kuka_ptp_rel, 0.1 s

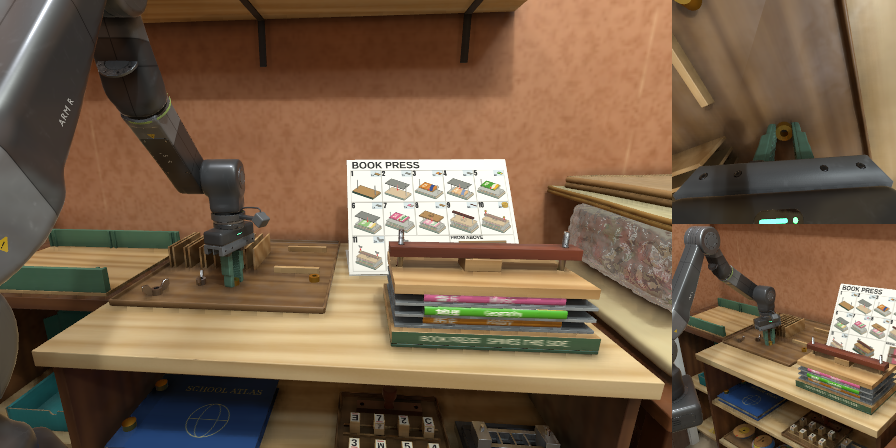R joints -32 49 82 0 49 -68, 545 231 819, 0 0 -100, -98 -18 0, 21. Torso joints 412. Base. Camera 73 -326 1118, 83 51 -24, 52 -85 0

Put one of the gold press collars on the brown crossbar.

PTP_REL {A1 0.07, A2 -1.33, A3 -0.30, A4 0.00, A5 1.63, A6 -0.07}
GRIP(0.3)
